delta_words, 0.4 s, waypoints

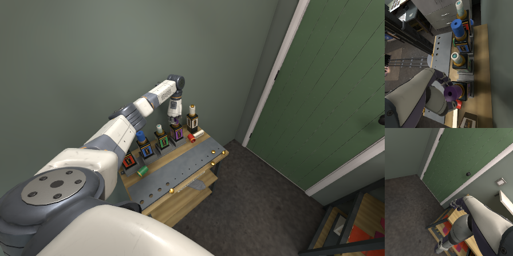R 586 373 -4, 0 100 0, 53 0 85, 96, tips 15 -12 123, 21 106 124, 4 106 125, -13 107 122, -28 104 102. L -104 532 640, 9 93 36, 24 -37 90, 34, tips 15 -21 124, 24 -72 126, 6 -70 125, -10 -43 56, -22 -42 51. Base. Head 32 44. Camera 764, 0 69 72, 100 0 0

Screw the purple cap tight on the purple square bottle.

R left 1 L down 1 away 1 ccw 10 open 10t500506500i500494500m500493500r500501500l501501501 B500500500
